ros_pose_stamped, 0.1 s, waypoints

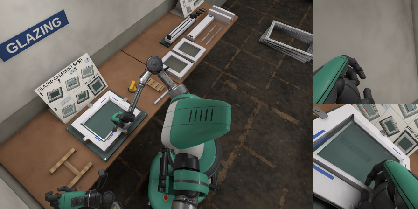R 468 -183 60, -6 2 -100, 85 -53 -6, 4, tips 18 33 106, 19 59 108, 6 45 63, -10 43 56, -22 41 51. L 603 292 393, 89 -24 -40, -46 -51 -73, 11, tips 17 -29 106, 18 -65 107, 6 -44 74, -10 -40 66, -21 -39 60. Base. Camera 226 404 1263, 0 -55 -84, -100 -8 5
right_pose: {position: {x: 0.4677, y: -0.1833, z: 0.0604}, orientation: {x: -0.873, y: -0.486, z: 0.022, w: 0.024}}
right_gripper: {position: 0.0038}
right_thumb: {thumb_x: 0.0180, thumb_y: 0.0333, thumb_z: 0.1060}
right_index: {index_x: 0.0186, index_y: 0.0590, index_z: 0.1076}
right_middle: {middle_x: 0.0063, middle_y: 0.0453, middle_z: 0.0629}
right_ring: {ring_x: -0.0098, ring_y: 0.0428, ring_z: 0.0557}
right_little: {little_x: -0.0216, little_y: 0.0414, little_z: 0.0510}
left_pose: {position: {x: 0.6028, y: 0.2920, z: 0.3927}, orientation: {x: -0.694, y: 0.465, z: -0.521, w: 0.177}}
left_gripper: {position: 0.0107}
left_thumb: {thumb_x: 0.0174, thumb_y: -0.0286, thumb_z: 0.1065}
left_index: {index_x: 0.0175, index_y: -0.0650, index_z: 0.1073}
left_middle: {middle_x: 0.0064, middle_y: -0.0436, middle_z: 0.0737}
left_ring: {ring_x: -0.0099, ring_y: -0.0399, ring_z: 0.0660}
left_little: {little_x: -0.0210, little_y: -0.0389, little_z: 0.0597}
base: {forward: 0.0000, left: 0.0000, turn_left: 0.000}

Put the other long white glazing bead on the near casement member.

right_pose: {position: {x: 0.4695, y: -0.1805, z: 0.0590}, orientation: {x: -0.873, y: -0.486, z: 0.020, w: 0.023}}
right_gripper: {position: 0.0000}
right_thumb: {thumb_x: 0.0180, thumb_y: 0.0396, thumb_z: 0.1037}
right_index: {index_x: 0.0203, index_y: 0.0495, index_z: 0.1017}
right_middle: {middle_x: 0.0063, middle_y: 0.0445, middle_z: 0.0625}
right_ring: {ring_x: -0.0100, ring_y: 0.0430, ring_z: 0.0553}
right_little: {little_x: -0.0210, little_y: 0.0406, little_z: 0.0518}
left_pose: {position: {x: 0.6020, y: 0.2918, z: 0.3930}, orientation: {x: -0.694, y: 0.465, z: -0.521, w: 0.177}}
left_gripper: {position: 0.0113}
left_thumb: {thumb_x: 0.0178, thumb_y: -0.0281, thumb_z: 0.1068}
left_index: {index_x: 0.0181, index_y: -0.0652, index_z: 0.1073}
left_middle: {middle_x: 0.0064, middle_y: -0.0437, middle_z: 0.0739}
left_little: {little_x: -0.0216, little_y: -0.0387, little_z: 0.0597}
